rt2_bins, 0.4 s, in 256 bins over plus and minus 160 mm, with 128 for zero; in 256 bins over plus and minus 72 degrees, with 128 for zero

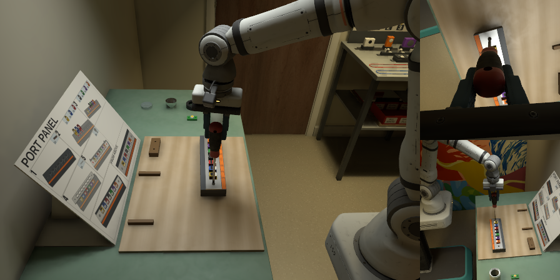R 468 -223 215, 0 0 -100, 98 -18 0, 31. Base. Camera 529 409 674, -6 -80 -60, -100 5 3

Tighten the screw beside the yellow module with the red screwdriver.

0 126 129 128 128 128 84 194 128 128 128
